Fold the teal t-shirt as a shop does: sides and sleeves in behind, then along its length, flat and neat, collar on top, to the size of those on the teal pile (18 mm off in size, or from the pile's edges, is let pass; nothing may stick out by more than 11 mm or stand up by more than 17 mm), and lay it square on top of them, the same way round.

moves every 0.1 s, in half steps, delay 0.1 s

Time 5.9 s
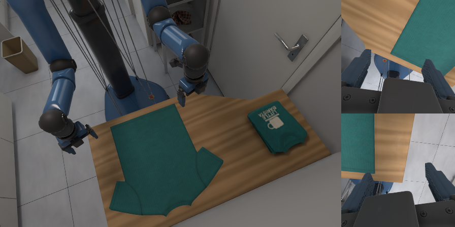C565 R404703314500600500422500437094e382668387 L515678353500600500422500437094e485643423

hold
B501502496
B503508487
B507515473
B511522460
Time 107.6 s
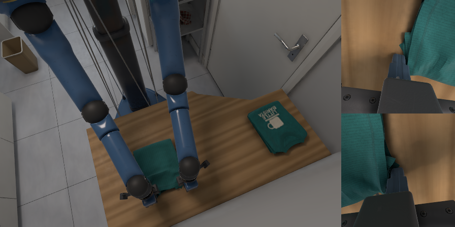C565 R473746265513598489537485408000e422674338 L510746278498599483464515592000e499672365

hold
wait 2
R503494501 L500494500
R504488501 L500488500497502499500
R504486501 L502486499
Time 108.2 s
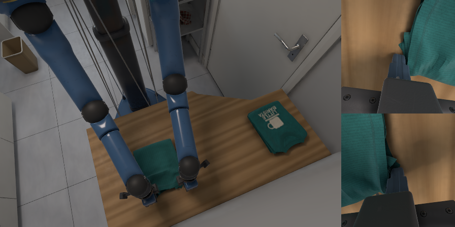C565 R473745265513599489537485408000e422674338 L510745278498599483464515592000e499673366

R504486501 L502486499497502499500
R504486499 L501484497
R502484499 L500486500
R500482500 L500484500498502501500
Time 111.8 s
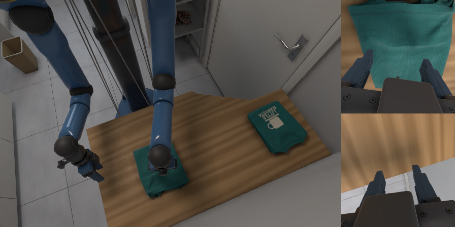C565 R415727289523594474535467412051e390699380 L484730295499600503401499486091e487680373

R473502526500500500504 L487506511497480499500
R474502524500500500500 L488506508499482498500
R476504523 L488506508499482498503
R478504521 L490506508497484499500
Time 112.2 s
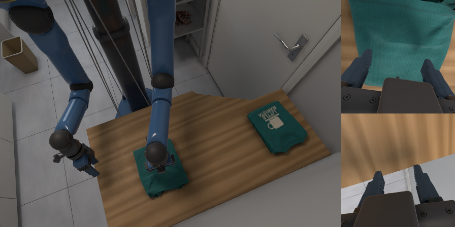C565 R409728294523593473535466412055e388699386 L481732297500600501404500471094e485682376

R481502519 L492506507498486501500
R489500512498500501500 L495504504500492500500
R497500503
R500500500500500500500 L500500500500500500500
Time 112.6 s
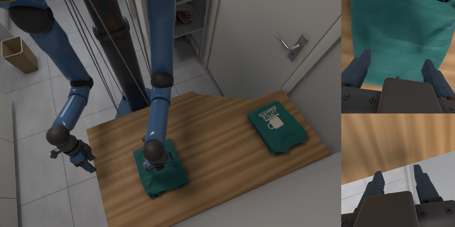C565 R405728297523593472535466413055e388699389 L480733298500600500407500463094e485683377

hold
L500502500
L500512500
L501524502
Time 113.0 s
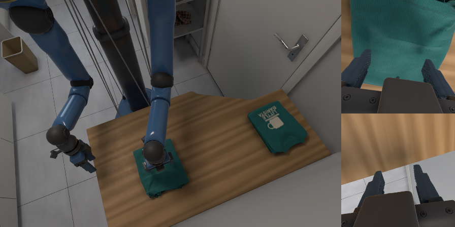C565 R406728297523593473535466413055e388699389 L480733298500600500407500463094e485683377

L501532502
L500534500
L500532500
L500526500
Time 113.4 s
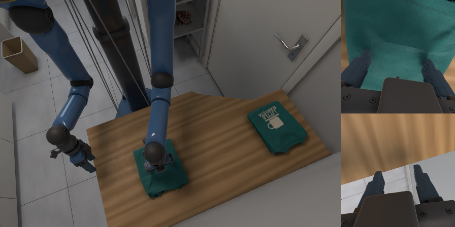C565 R406728297523593473535466413055e388699389 L480741298500600501407500463094e485683377

L500518500
L500512500
L500506500
hold
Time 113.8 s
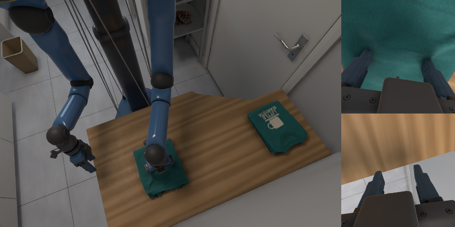C565 R406728297523593473535466413055e388699389 L480744298500600500407500463094e485683377

hold
hold
hold
L500502500
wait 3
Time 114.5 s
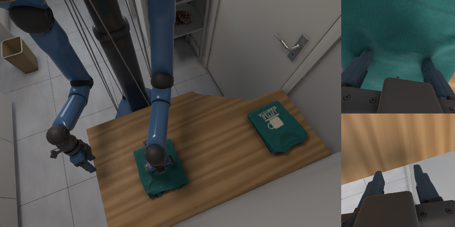C565 R406728297523593473535466413055e388699389 L480745298500600500407500463094e485683377

L501502502
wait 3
L500502500
hold
hold
L500502500
L499502503
L496502508
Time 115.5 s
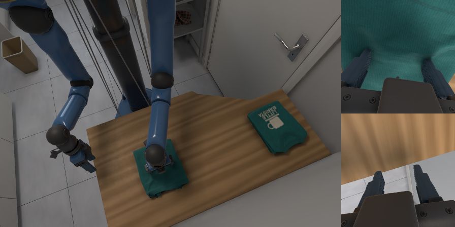C565 R406728297523593473535466413055e388699389 L480745298500600500407500463094e485683378

L496502512
L493502517
L491502522
L488502527500500500500
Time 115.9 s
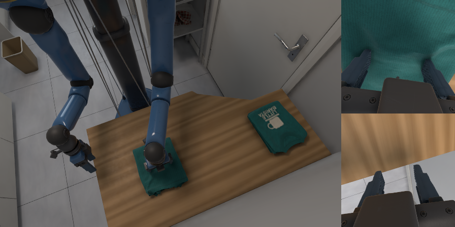C565 R406728297523593473535466413055e388699389 L479745301500600500407500463094e485685380

L489500529
L489502529
L488504527
L488502527
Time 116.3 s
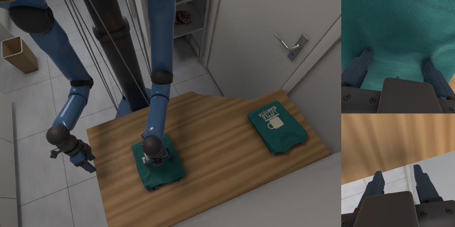C565 R406728297523593473535466413055e388699389 L476745307500600500407500463094e484689387

L492502524
L492504520
L495502517
L497502510
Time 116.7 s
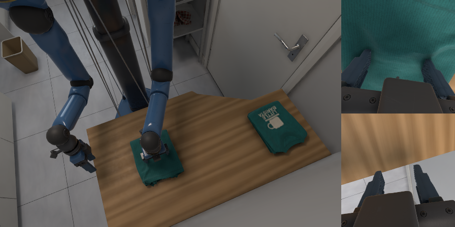C565 R406728297523593473535466413055e388699389 L474745311500600500407500463094e484691391

hold
hold
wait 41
L498502505500506500500
L497502510500514500500
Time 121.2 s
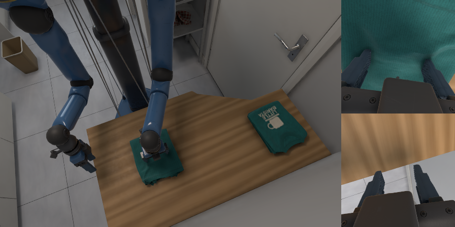C565 R406728297523593473535466413055e388699389 L474745312500600500407500463094e484691391

L496502512500518500500
L495502515502520499500
L495504515502522499500
L495502515500526500500
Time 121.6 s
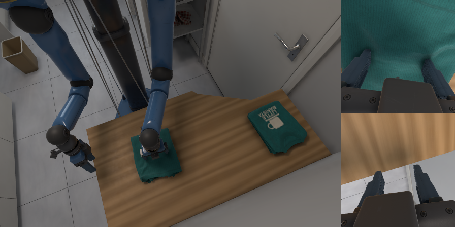C565 R406728297523593473535466413055e388699389 L473745314500600500403500477094e484692393

L493500517500528500500
L494502519500528500500
L494504519500528500500
L491504518502530499500
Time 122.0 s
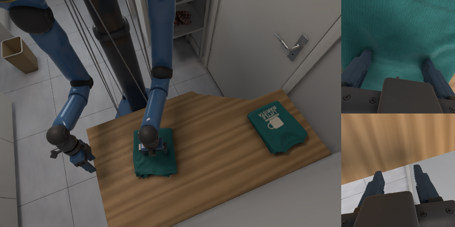C565 R406728297523593473535466413055e388699389 L472745318500600499400500497094e484693397

L491502518502532499500
L494502519500532500500
L494504519500530500500
L492502520500530500500
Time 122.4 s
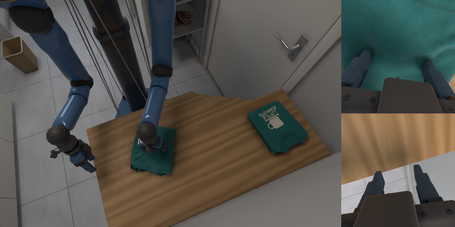C565 R406728297523593473535466413055e388699389 L471745321500600500402500520094e484695400

L492502520502530499500
L494502519502530499500
L493502517500528500500
L493504517500526500500
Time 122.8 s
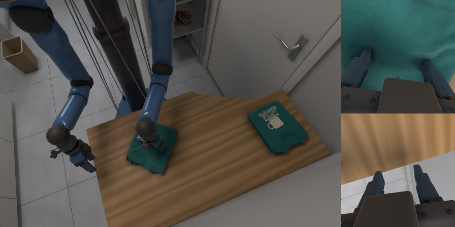C565 R406728297523593473535466413055e388699389 L469745325500600500409500541094e484696403

L495502515500526500500
L495502515500524500500
L494502513500520500500
L496502512500518500500
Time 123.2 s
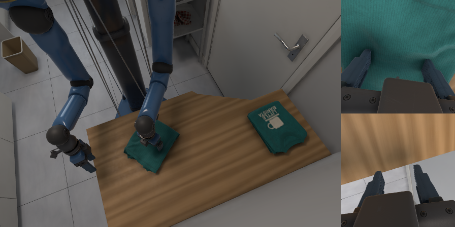C565 R406728297523593473535466413055e388699389 L468745328500600500417500556094e484696406

L499502509500512500500
L499502504
hold
hold
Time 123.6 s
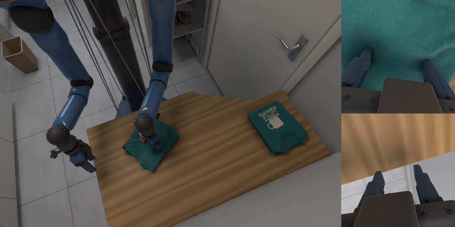C565 R406728297523593473535466413055e388699389 L467745329500600500421500562094e484696407

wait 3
L500502500502502499500
L501502502502508499500
L499502504500516500500
L499502504500520500500
L499502504500522500500
